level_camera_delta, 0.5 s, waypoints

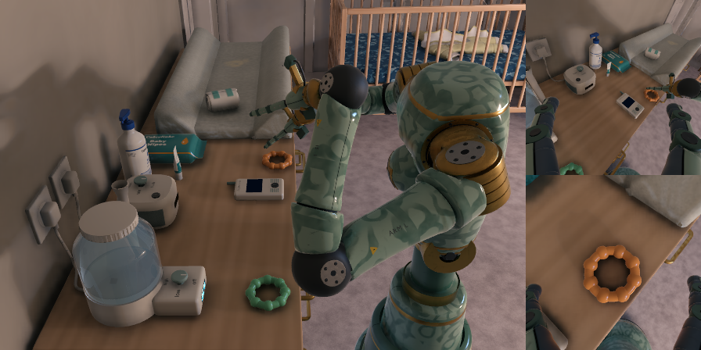R 31 659 1172, -40 80 45, 75 0 66, 83, tips 0 -61 89, 0 61 90. L 12 361 772, -53 44 73, 77 -10 62, 83, tips 0 50 96, 0 -49 97. Camera 1602, -2 55 83, 100 3 0

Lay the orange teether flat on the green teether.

R490545507t500507504i500490505 L500500500500500500500
